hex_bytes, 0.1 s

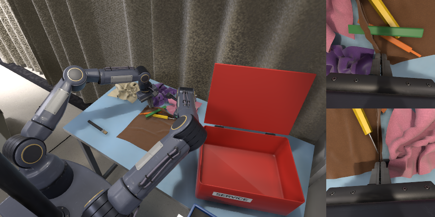R 95 837 735, -2 98 22, 53 -18 83, 1. L -70 845 847, 15 99 2, -84 14 -53, 2. Base. Camera 868, 0 72 70, 100 0 0

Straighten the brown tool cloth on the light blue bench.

800800800800800800FFF800800800800800800CD6800800800
